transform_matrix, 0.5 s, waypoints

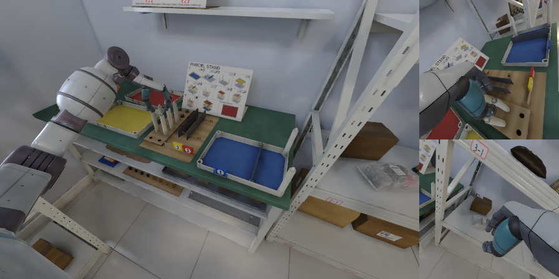R 589 -512 368, 1 1 -100, 100 0 1, 28, tips 21 34 153, 30 82 155, 6 82 155. L 747 523 182, 1 0 -100, -70 71 -1, 40, tips 21 -28 153, 33 -89 154, 9 -88 154. Base. Head 23 42. Camera 208 32 593, 69 29 -67, 39 -92 0
right matrix: 0.003 1.000 0.014 0.589 1.000 -0.003 0.005 -0.512 0.005 0.014 -1.000 0.368; gripper: 0.028; thumb: 0.021 0.034 0.153; index: 0.030 0.082 0.155; middle: 0.006 0.082 0.155
left matrix: -0.711 -0.703 0.008 0.747 -0.703 0.711 -0.005 0.523 -0.002 -0.009 -1.000 0.182; gripper: 0.040; thumb: 0.021 -0.028 0.153; index: 0.033 -0.089 0.154; middle: 0.009 -0.088 0.154
base: 0.000 0.000 0.000
head: 0.396 0.734

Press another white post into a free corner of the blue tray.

right matrix: 0.003 1.000 0.014 0.589 1.000 -0.003 0.005 -0.512 0.005 0.014 -1.000 0.367; index: 0.030 0.083 0.155; middle: 0.006 0.081 0.154
left matrix: -0.705 -0.709 0.004 0.748 -0.709 0.705 0.004 0.522 -0.005 -0.001 -1.000 0.143; gripper: 0.024; thumb: 0.021 -0.036 0.153; index: 0.033 -0.081 0.154; middle: 0.009 -0.080 0.154
head: 0.398 0.734
